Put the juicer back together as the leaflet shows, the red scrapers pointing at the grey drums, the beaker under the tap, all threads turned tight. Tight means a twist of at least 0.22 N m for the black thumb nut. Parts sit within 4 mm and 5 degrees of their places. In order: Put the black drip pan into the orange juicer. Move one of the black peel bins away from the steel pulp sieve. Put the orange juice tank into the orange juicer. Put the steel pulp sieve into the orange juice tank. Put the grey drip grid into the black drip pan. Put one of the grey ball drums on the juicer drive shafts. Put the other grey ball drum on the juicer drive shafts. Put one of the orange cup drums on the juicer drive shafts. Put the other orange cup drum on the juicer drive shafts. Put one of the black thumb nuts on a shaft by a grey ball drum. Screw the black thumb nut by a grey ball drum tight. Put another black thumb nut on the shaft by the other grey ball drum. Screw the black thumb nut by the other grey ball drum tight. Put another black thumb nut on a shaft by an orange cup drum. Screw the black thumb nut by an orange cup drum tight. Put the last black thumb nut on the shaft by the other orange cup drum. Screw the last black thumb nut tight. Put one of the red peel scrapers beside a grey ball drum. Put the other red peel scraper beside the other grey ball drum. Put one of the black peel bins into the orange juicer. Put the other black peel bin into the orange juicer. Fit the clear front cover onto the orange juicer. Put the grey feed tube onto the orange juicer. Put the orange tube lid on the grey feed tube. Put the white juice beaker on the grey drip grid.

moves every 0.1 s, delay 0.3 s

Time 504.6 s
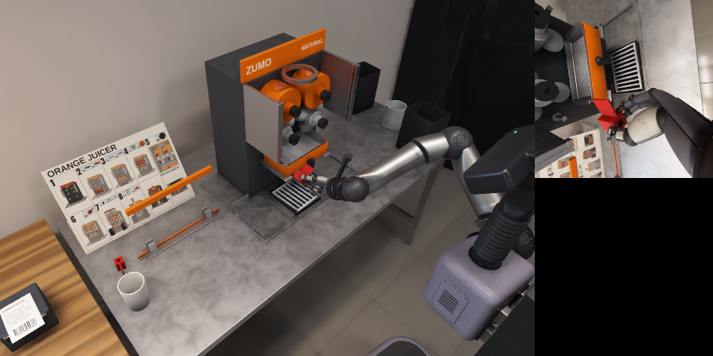C542 R523704472414505550528588539021t513521604i520555605m505555605r491536547e621661459

hold
hold
R497499503
R494499508
R488498515
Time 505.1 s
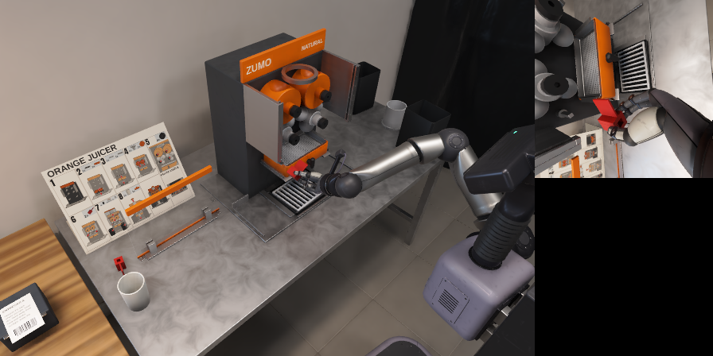C542 R520703475413505549528586543021t513521604i520555605m505555605r491536547e618662458

R483497521
R480496525
R479496526500500500500
R479495524
R480494521
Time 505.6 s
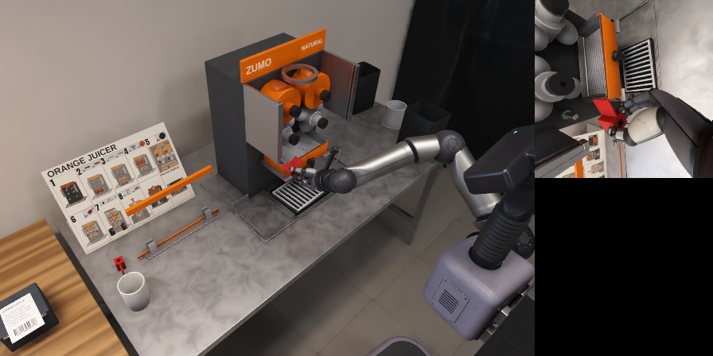C542 R516703480413505549528586542021t513521604i520555605m505555605r491536547e617663458

R481493518
R483493516
R486494512
R490496509
hold
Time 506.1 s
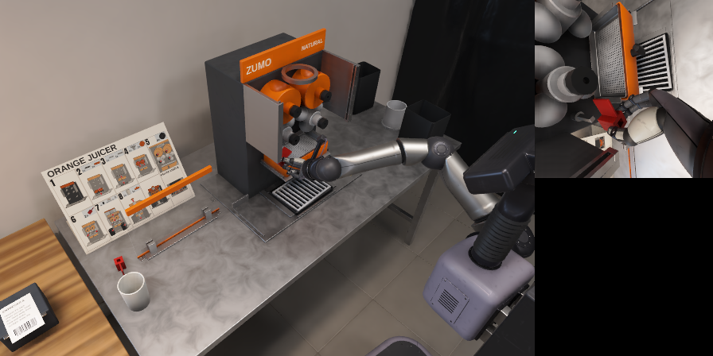C542 R507701490413505549528586542021t513521604i520555605m505555605r491536547e611668457

hold
hold
hold
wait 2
R499498500
R498498502499500500500
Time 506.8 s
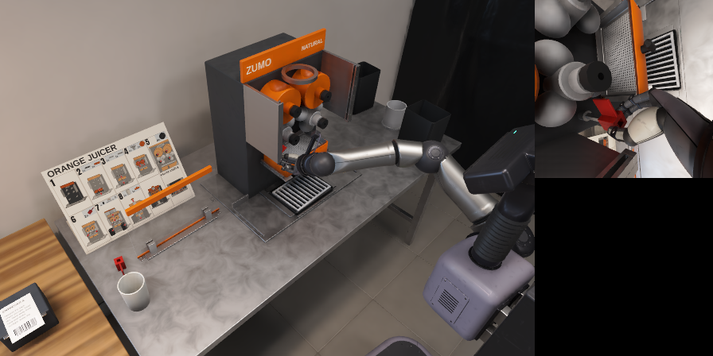C542 R504700493413505548528586542021t513521604i520555605m505555605r491536547e607670456

R496497503
R496498504499499499500
R495498505
R495499505
R495499505500500500500
R495499504
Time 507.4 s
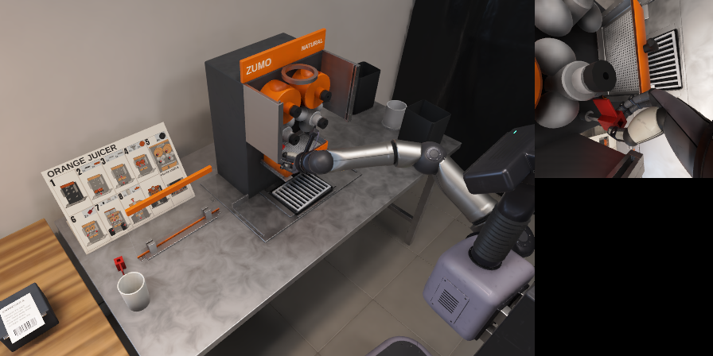C542 R503699495412506548529586542021t513521604i520555605m505555605r491536547e606671456

R495499504
R495499504
R495499504
R495499505
R495500505
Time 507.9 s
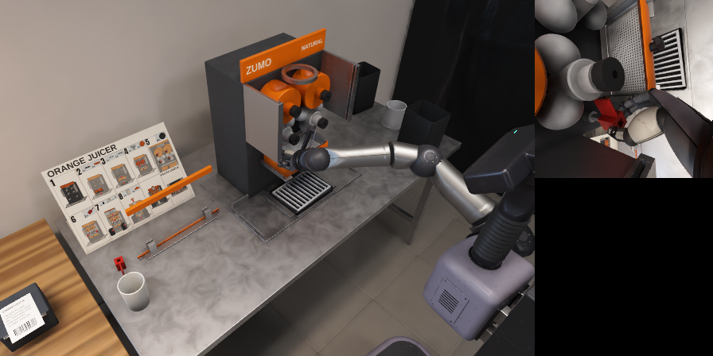C542 R501699497412506548529586541021t513521604i520555605m505555605r491536547e604673455

R495500505
R495500505
R495499504
R494499505
R494499505
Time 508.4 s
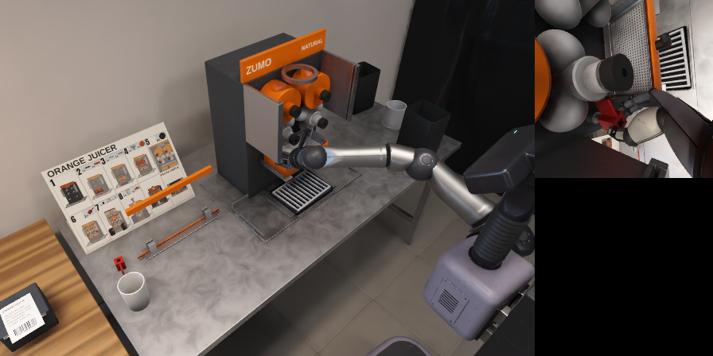C542 R499699499412506548529586542021t513521604i520555605m505555605r491536547e602675454

R494499505
R495499504
R495499504
R495499504
R495500505
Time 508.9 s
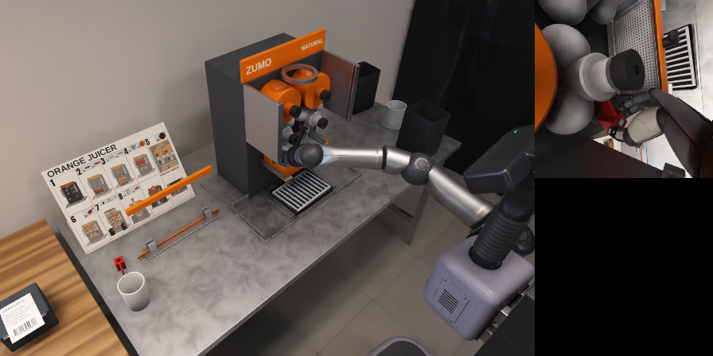C542 R497699502412506548529586542021t513521604i520555605m505555605r491536547e599678452

R495500504
hold
R500499499
hold
hold
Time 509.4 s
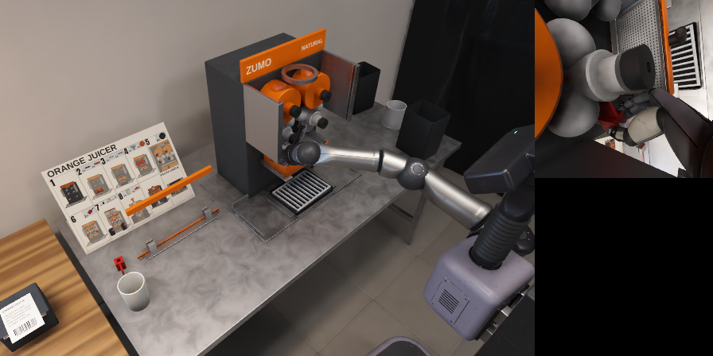C542 R495699504412506548529586542021t513521604i520555605m505555605r491536547e596681450

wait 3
Rt501515495i498490497m500493497
Rt500505499i499497499m500498499
Rt500499500i500501500m500501500
Rt500498500i501502500m500502500
Rt500497500i500503500m500503500
Rt500496500i500504500m500504500
Ri500504500m500505500r500499504
Rt500499500r500497505
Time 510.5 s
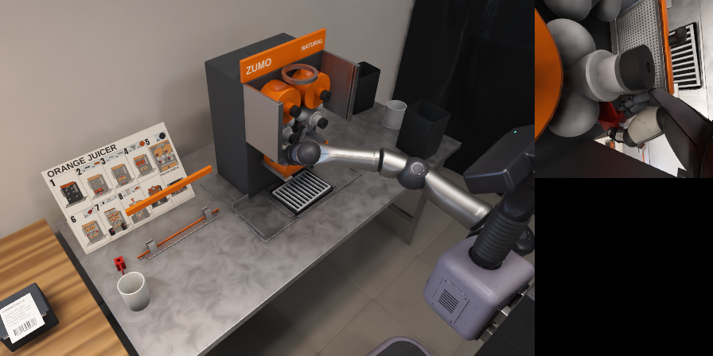C542 R495699503412506548529586542025t513519604i520557605m505557605r491536547e596680451

R501499499r500498506
R503499496r500499505
R506499493
R512499485r500500502
R519499478
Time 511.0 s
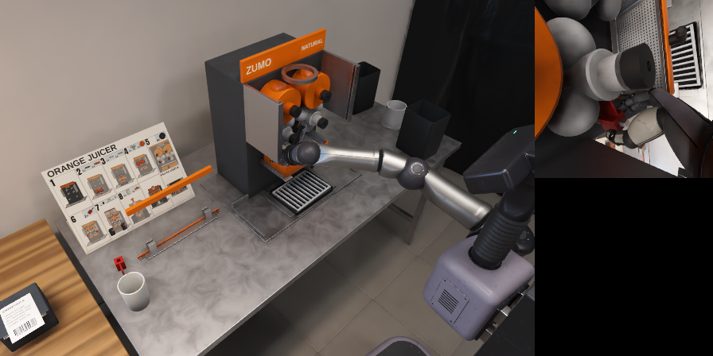C542 R495699503412506548529586542033t513516604i520562605m505562605r491534551e596680451

R527501470
R534503464
R538506459
R540509457
R540513457502499499500
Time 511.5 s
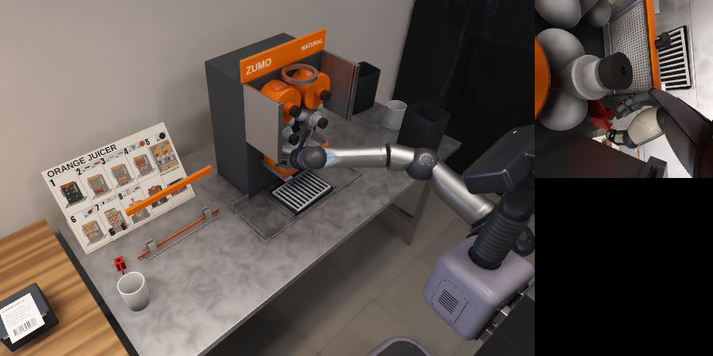C542 R500699497412506548529586542033t513516604i520562605m505562605r491534555e603674455

R541518460505498499500t500497500i500504500m500503500
R547525476509496496500
R553531495512494494500m500503500
R557533515511493492500
R558532527508492490500
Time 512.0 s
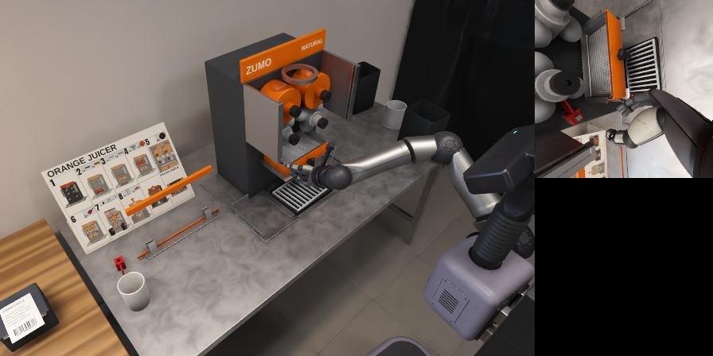C542 R516704481412505547528585544034t513516604i520563605m505563605r491534555e616664458

R559528532504493488500
R560525532501493485500
R561518528497495483500
R560513523493496483500
R548506515492498485500
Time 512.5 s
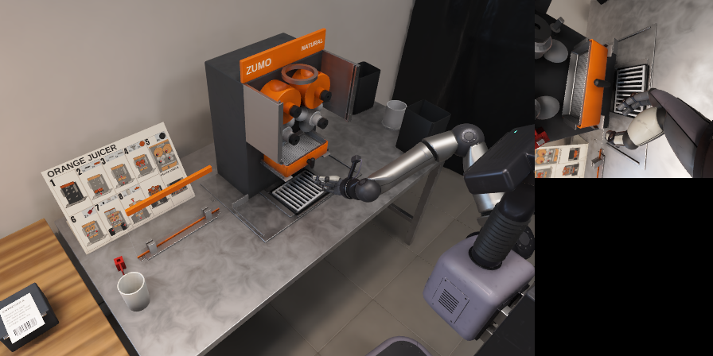C542 R538716485409509540532575557039t512514604i520566605m506566605r491534555e633662465

R534502509493500489500
R518500504
hold
hold
hold
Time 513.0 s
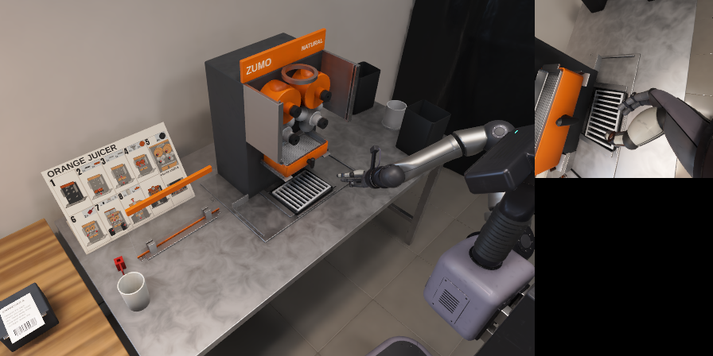C542 R560722494411531533545571554039t512514604i520566605m506566605r491534555e653660465

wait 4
R499499499
hold
hold
B502502503
B508510513
B516521528
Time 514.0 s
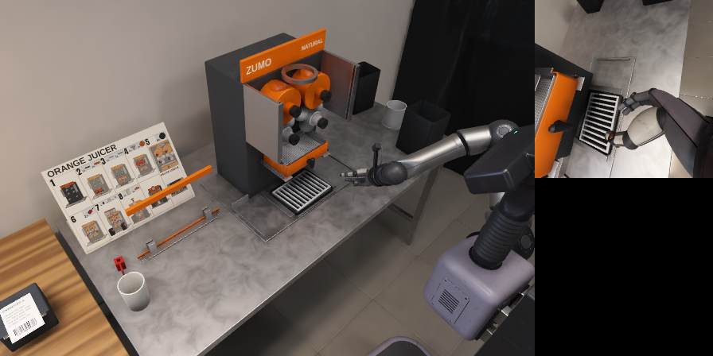C542 R562722495412534533547571553039t512514604i520566605m506566605r491534555e655659464

B523532542
R495501500 B529540552
B534547560
B536550565
B536551566
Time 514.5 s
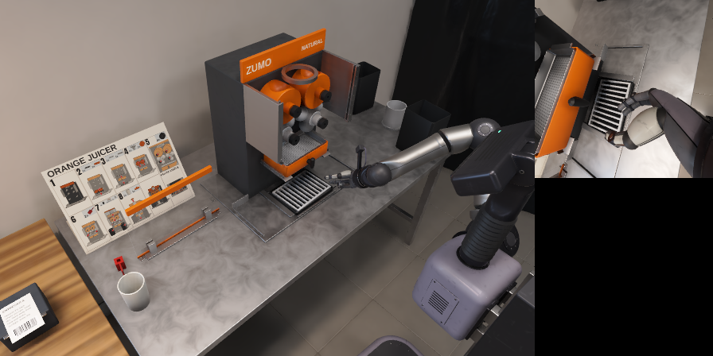C542 R543722490410533527543571556039t512514604i520566605m506566605r491534555e637659467

B535549564
B532544557
B526536548
B520527536
B512517522
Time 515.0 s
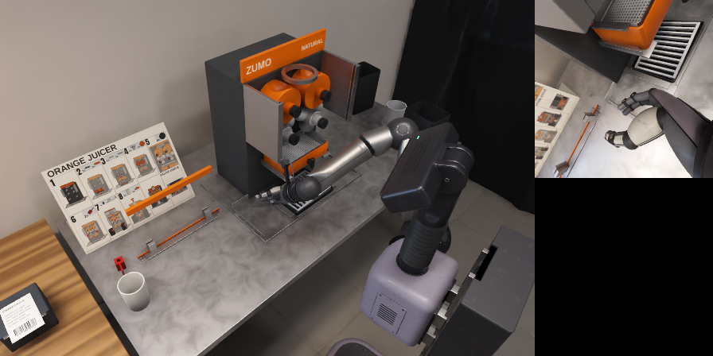C542 R485722468406534505529571564039t512514604i520566605m506566605r491534555e582659467

B506507510
B508504510
B518509521
B531516535
B541522547
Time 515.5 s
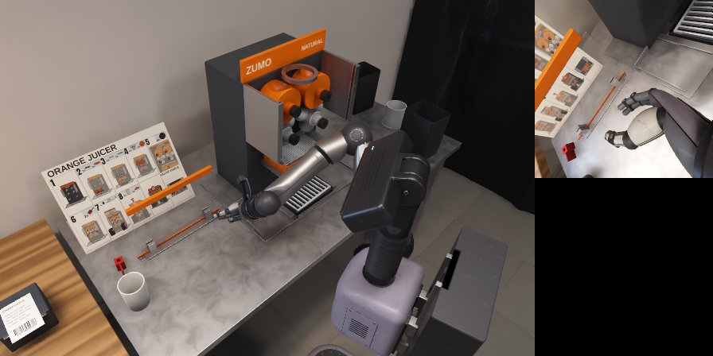C542 R458722451406534494521571568039t512514604i520566605m506566605r491534555e556659462

B549527555
B553530561
B554531564
B553530563
B550528558
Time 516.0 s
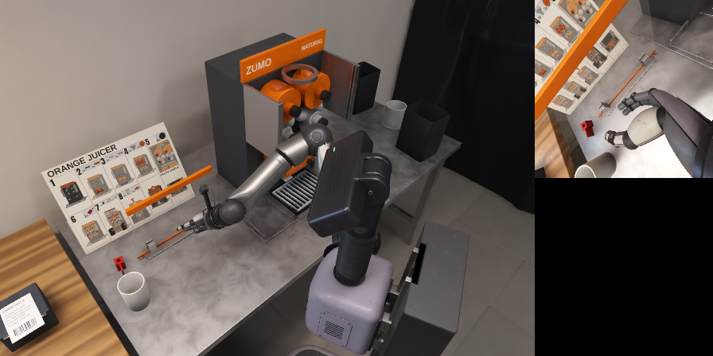C542 R428722437408533481511571570039t512514604i520566605m506566605r491534555e523659461

B543524550
B534519540
B523513528
B512506514
hold
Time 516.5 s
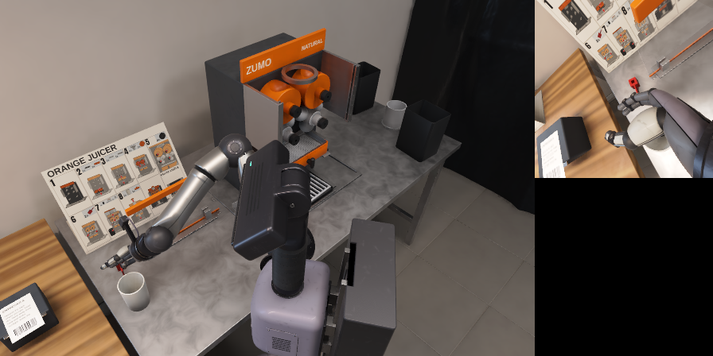C542 R384723406414534461496571570039t512514604i520566605m506566605r491534555e472659450

hold
hold
hold
hold
hold
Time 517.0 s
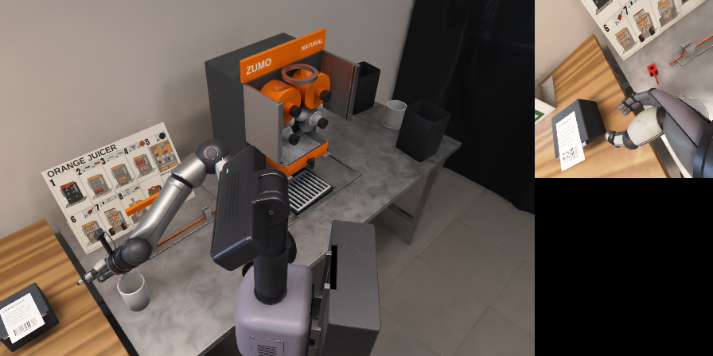C542 R376722397416533457492571570039t512514604i520566605m506566605r491534555e460659445

R501501505501501497500
R501504512503502493500
R500507523505504486500
R500508531507507480500
R501508535507510475500
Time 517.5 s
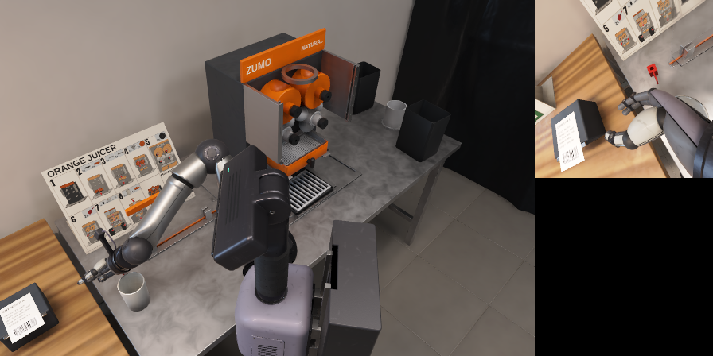C542 R376722397416534457493571570039t512514604i520566605m506566605r491534555e460659445

R502508535507513472500
R502508533507516471500
R502509530507518471500
R502510527507519472500
R501512526507520473500
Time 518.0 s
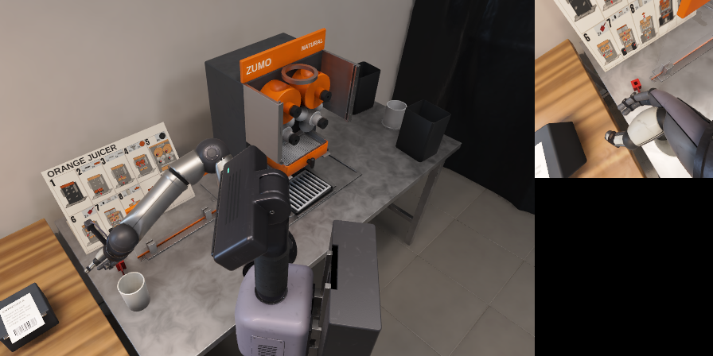C542 R376726410425559469519563575039t512514604i520566605m506566605r491534555e460658444

R500515525507522474500
R499517525507523475500
R497520524507523477500
R496520523507522480500
R497517519506518485500
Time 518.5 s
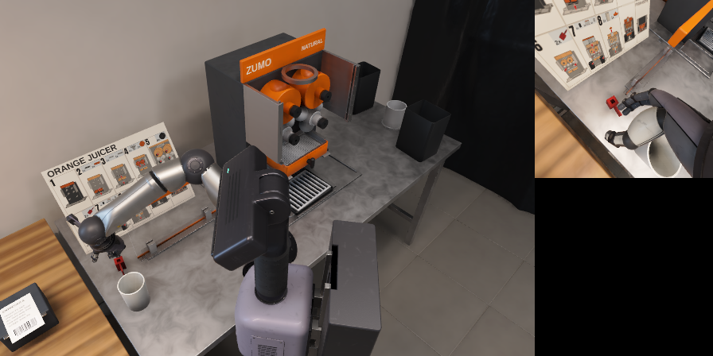C542 R377732423449586493560541569039t512514604i520566605m506566605r491534555e450661436

R498512513504513490500
R499506507503507494500
hold
hold
hold
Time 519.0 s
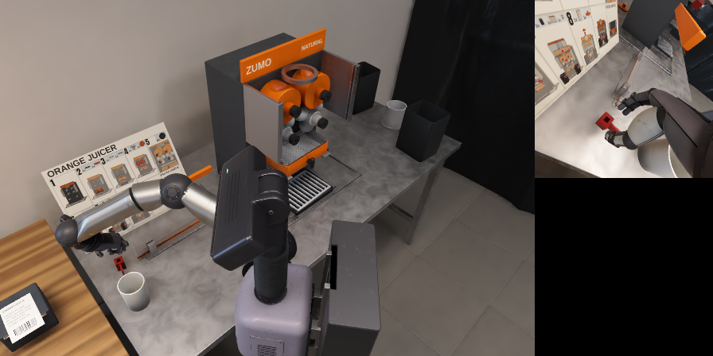C542 R377740432475596511585516551039t512514604i520566605m506566605r491534555e438673427

hold
R501506500500501501500
R502513501
R503525502500502501500
R504532503500502501500
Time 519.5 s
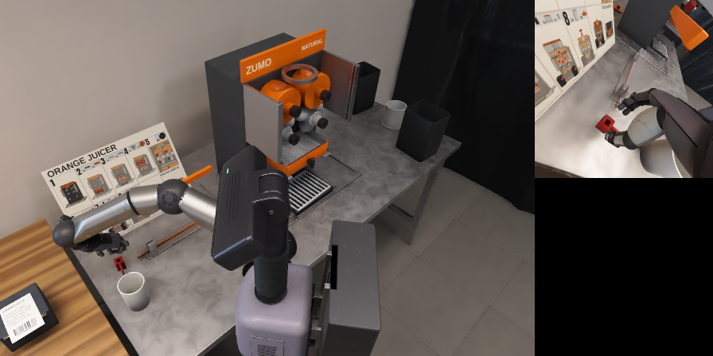C542 R377741433477596513586513549039t512514604i520566605m506566605r491534555e437675425

R504532503
R504527502
R503519501
R502512501
R502506500
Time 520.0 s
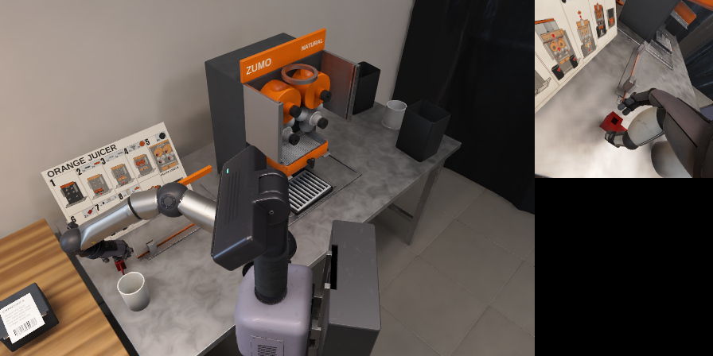C542 R377751435477596514587514547039t512514604i520566605m506566605r491534555e436679427

hold
hold
Rt500504500i500496500m500495500
Rt500505500i500495500
Ri500495500m500495500
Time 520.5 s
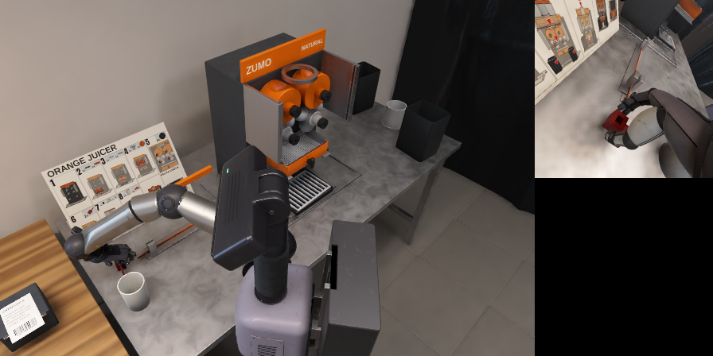C542 R378756435477596514587515546039t512514604i520566605m506566605r491534555e435682427

Rt500504500i500495500m500495500
Rt500503500i500495500m500495500
Rt500503500i500495500m500495500
Rt500503500i500495500m500494500
Rt500499500m500499500
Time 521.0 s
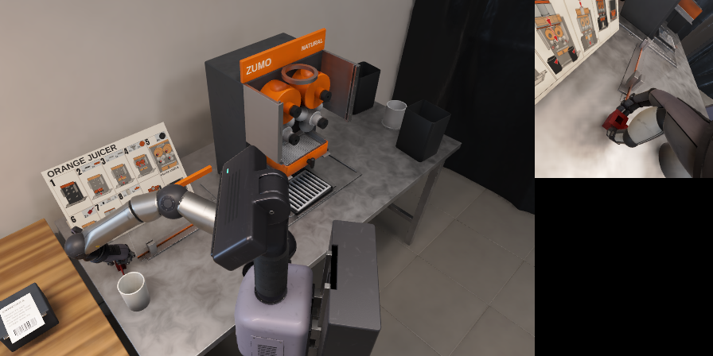C542 R378756435477596514587515546027t513519604i520559605m505559605r491534555e435682427

Rt501507499i499497499m500497498
Rt501517496i499494498m499494497r500500498
R500498499t502523493i499491497m499491496
R500493499r500500497
R500486499i499489497m500489496
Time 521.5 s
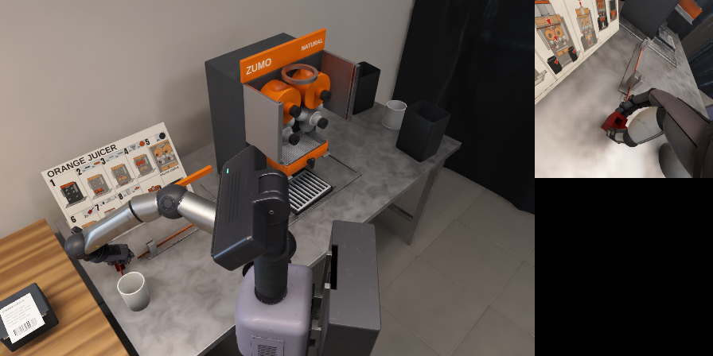C542 R378756435477596514587515546023t513519604i520555605m506555605r491534555e435682427

R501475499r500500498
R501468499r500500498
R501468499
R501475499r500501498
R501485499
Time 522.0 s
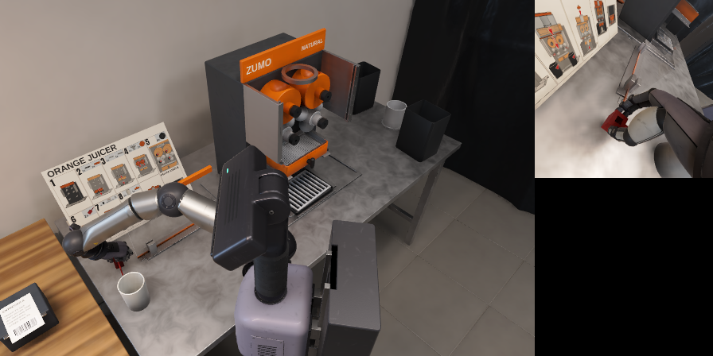C542 R378751435476596514587515547021t513522604i520555606m506555605r491534551e436680428

R501492499r500501498
hold
hold
Ri498489496r500501499
hold
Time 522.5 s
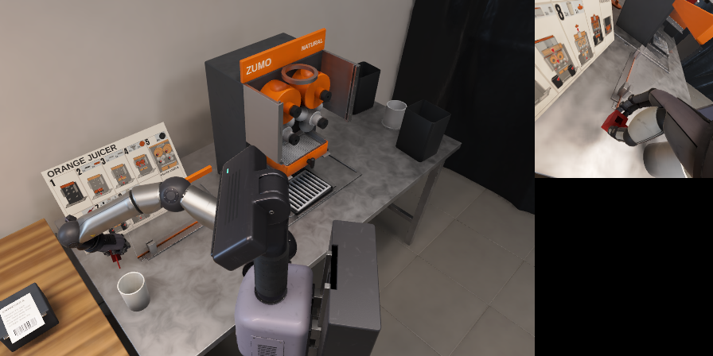C542 R378743435476596514587515546021t513522604i521555606m506555605r491535548e437676428

R501498498499500502500
R502496496498501506500
R503492493497503512500
R506487490496504520500
R508483489494505525500
R510481488492506529500
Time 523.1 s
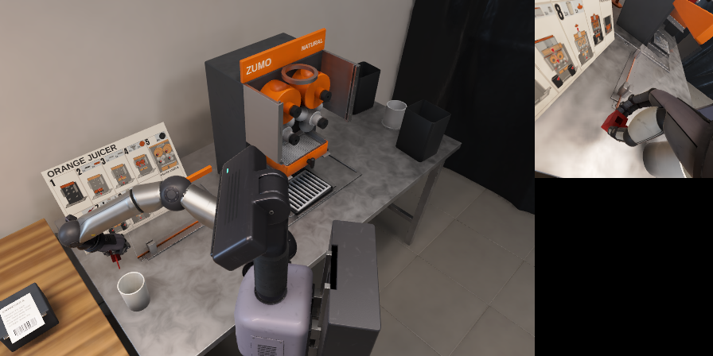C542 R378743435475596513587517546021t513521604i520555605m506555605r491536547e438675429

R511480489491507530500
R511480489490507530500
R510480489489508529500
R509480488489508529500
R508480486488508528500
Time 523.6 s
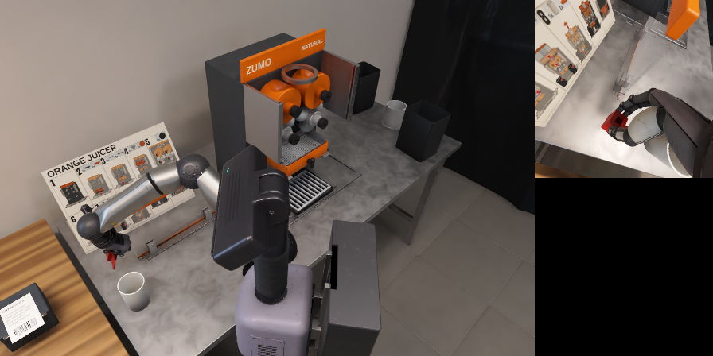C542 R380737431445583509579548538021t513521604i520555605m506555605r491536547e450664439

R506479484487509528500
R505479483486509527500
R504478481486510525500
R503478480485511523500
R502477479485512521500
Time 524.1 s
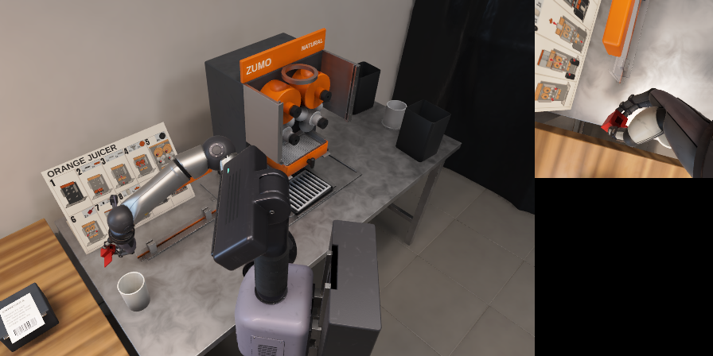C542 R382728426417555506555581520021t513521604i520555605m506555605r491536547e465658448

R501476478485512519500
R500475477485513517500
R500476479486512514500
R500480483489510511500
R500486488492507507500
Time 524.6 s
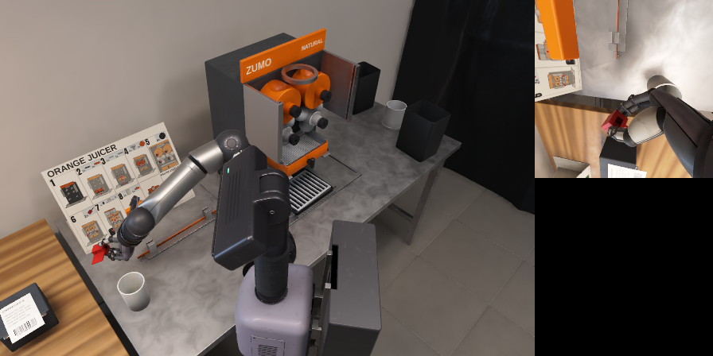C542 R383718419405527512527596495021t513521604i520555605m506555605r491536547e473656451

hold
hold
hold
hold
B499500499
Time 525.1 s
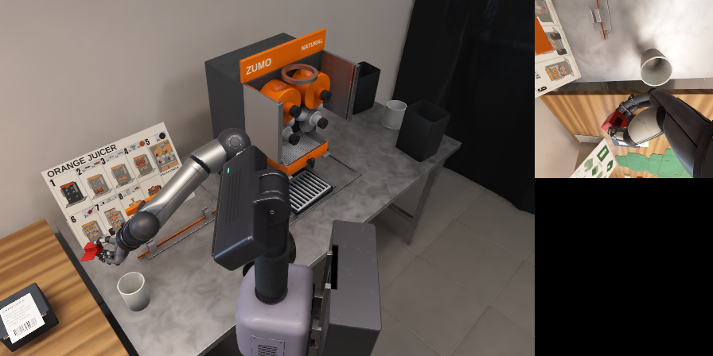C542 R382711413404516522511597478021t513521604i520555605m506555605r491536547e474654450

B494497494
R501499499 B483492483
B470486471
B459481460
B451478451
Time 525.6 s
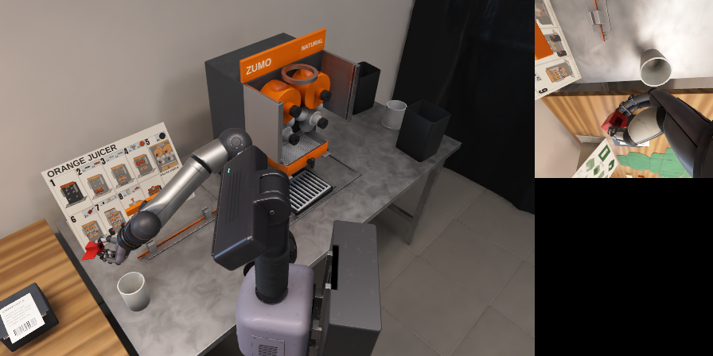C542 R384711415404516523511597478021t513521604i520555605m506555605r491536547e476654450

B446476446
B443475443
B443475444
B447476447
B453479453
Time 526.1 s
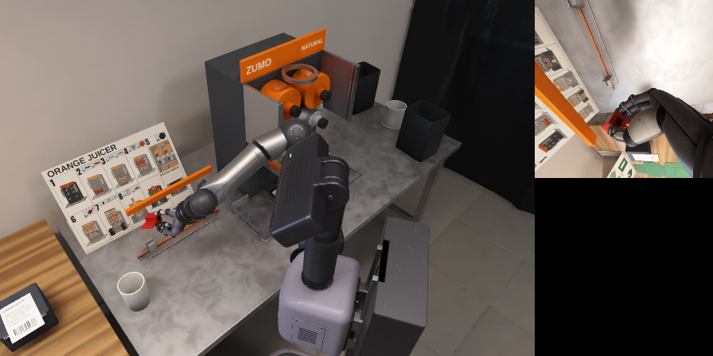C542 R422711441409516539506597476021t513521604i520555605m506555605r491536547e514654460

B462483462
B473488473
B486493485
B494496493
B492491489
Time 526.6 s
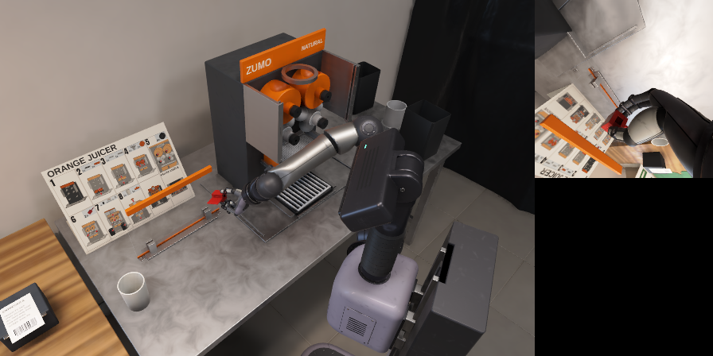C542 R465710460417515554502597476021t513521604i520555605m506555605r491536547e560654463

B483482477
B473473465
B465465455
Rt503521493 B459460448
B456457444
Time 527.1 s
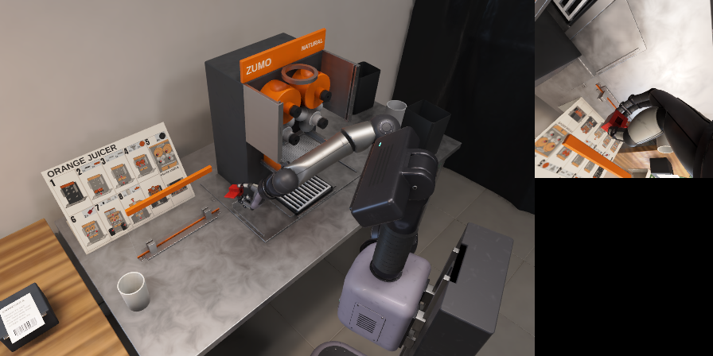C542 R479711468421516559501597476021t513521604i520555605m506555605r491536547e575654464

B455456442
B456457443
B459461448
B465467455
B473474465
